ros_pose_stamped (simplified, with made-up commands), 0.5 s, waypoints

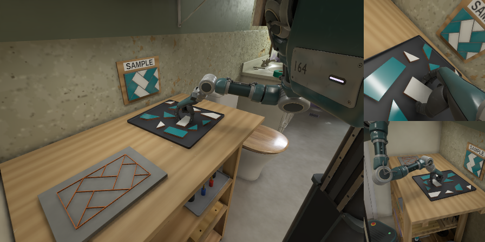R 301 -467 21, 0 0 -100, 88 -47 0, 45, tips 15 17 124, 24 77 125, 6 77 125, -10 40 64, -22 39 57. Base. Camera 294 263 424, 3 -87 -49, -100 -2 -1
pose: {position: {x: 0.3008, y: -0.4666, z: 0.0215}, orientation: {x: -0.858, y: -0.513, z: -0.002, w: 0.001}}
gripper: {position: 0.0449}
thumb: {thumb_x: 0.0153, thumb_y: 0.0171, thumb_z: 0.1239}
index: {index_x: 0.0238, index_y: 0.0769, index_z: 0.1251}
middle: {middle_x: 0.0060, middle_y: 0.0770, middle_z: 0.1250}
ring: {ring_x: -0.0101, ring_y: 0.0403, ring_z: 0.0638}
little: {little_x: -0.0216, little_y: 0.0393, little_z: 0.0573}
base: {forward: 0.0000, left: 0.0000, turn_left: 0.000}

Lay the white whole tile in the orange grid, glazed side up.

pose: {position: {x: 0.3088, y: -0.4545, z: 0.0596}, orientation: {x: -0.858, y: -0.514, z: 0.005, w: 0.002}}
gripper: {position: 0.0299}
thumb: {thumb_x: 0.0151, thumb_y: 0.0281, thumb_z: 0.1225}
index: {index_x: 0.0228, index_y: 0.0699, index_z: 0.1251}
middle: {middle_x: 0.0060, middle_y: 0.0719, middle_z: 0.1236}
ring: {ring_x: -0.0100, ring_y: 0.0403, ring_z: 0.0585}
little: {little_x: -0.0210, little_y: 0.0395, little_z: 0.0544}
base: {forward: -0.0001, left: 0.0000, turn_left: 0.000}
